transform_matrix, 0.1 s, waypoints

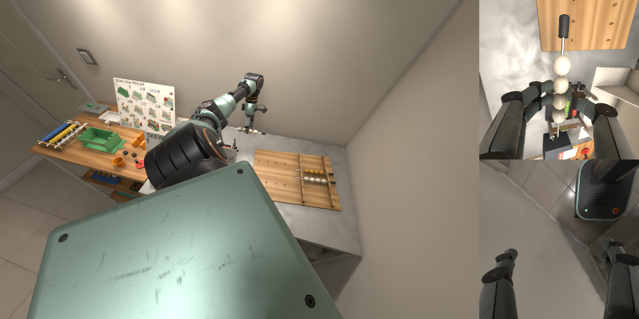R 224 -277 905, -3 -12 -99, -7 99 -12, 126, tips 0 -75 146, 12 74 147, -12 74 147. L 386 640 1009, -19 -22 -96, -58 -76 29, 13, tips 0 15 145, 12 -16 147, -12 -15 146. Base. Head 66 52. Camera 83 70 1589, 25 55 -79, 91 -41 0
right matrix: -0.997 -0.066 -0.030 0.224 -0.062 0.991 -0.118 -0.277 0.037 -0.115 -0.993 0.905; gripper: 0.126; thumb: 0.000 -0.075 0.146; index: 0.012 0.074 0.147; middle: -0.012 0.074 0.147
left matrix: 0.790 -0.585 -0.186 0.386 -0.613 -0.759 -0.219 0.640 -0.013 0.287 -0.958 1.009; gripper: 0.013; thumb: 0.000 0.015 0.145; index: 0.012 -0.016 0.147; middle: -0.012 -0.015 0.146
base: 0.000 0.000 0.000
head: 1.149 0.916

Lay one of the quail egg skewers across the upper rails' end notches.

right matrix: -0.997 -0.066 -0.029 0.224 -0.063 0.992 -0.113 -0.278 0.036 -0.111 -0.993 0.904
left matrix: 0.781 -0.563 -0.270 0.308 -0.624 -0.708 -0.330 0.644 -0.006 0.426 -0.905 0.998; gripper: 0.000; thumb: 0.000 0.005 0.140; index: 0.012 -0.009 0.144; middle: -0.012 -0.007 0.143
head: 1.146 0.916
